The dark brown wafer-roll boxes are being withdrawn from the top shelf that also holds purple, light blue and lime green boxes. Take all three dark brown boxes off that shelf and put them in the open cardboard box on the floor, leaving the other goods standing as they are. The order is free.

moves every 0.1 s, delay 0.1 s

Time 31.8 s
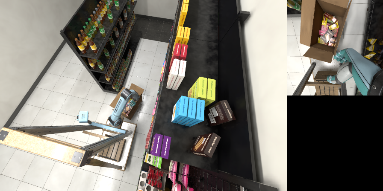C567 R443925397428549451536587534064t515508624i521587626m504586626r487587622l472589609e453788378

R499490499e500491500
R499486499e500487500
R499483499e499484500
R499479499e498481499
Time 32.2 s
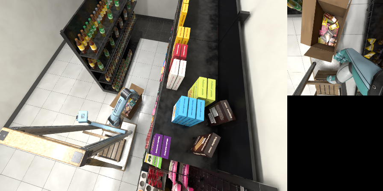C567 R443921397428549451536587534064t515508624i521587626m504586626r487587622l472589609e453785378

R500475499e498478498
R500472500e497475497
R500468500e495472495
R500469500e495473496
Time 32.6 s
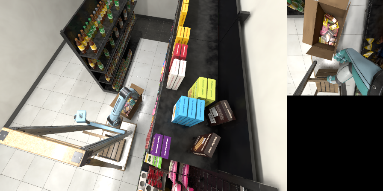C567 R443912397428549451536587534064t515508624i521587626m504586626r487587622l472589609e452777377

R500472499e497475497
R499475499e499477498
R499475499e499477498
R499474499e498476498
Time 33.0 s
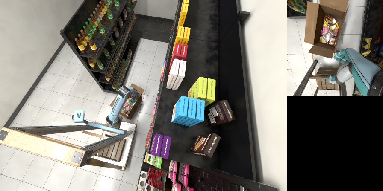C567 R443903397428549451536587534064t515508624i521587626m504586626r487587622l472589609e450768376

R499473499e498476498
R499474499e499476498
R499474500e499476498
R500475500e499477498
